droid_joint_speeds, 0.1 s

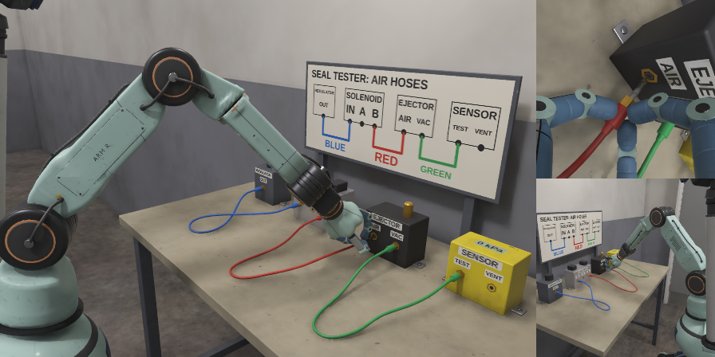R joints 25 29 99 -91 -17 140, 613 -231 901, 69 -6 -73, 29 -89 35, 11, tips 0 -17 132, 9 6 131, -10 8 131. Torso joints 196. Base. Camera -160 -843 1388, 59 75 -32, 79 -62 0

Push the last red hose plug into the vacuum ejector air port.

[-0.02, 0.04, -0.08, -0.13, 0.02, 0.15, 1.00, 0.000, 0.000, 0.000, 0.000, 0.000, 0.000, 0.000, 0.000, 0.000, 0.000, 0.000, 0.000, 0.00]
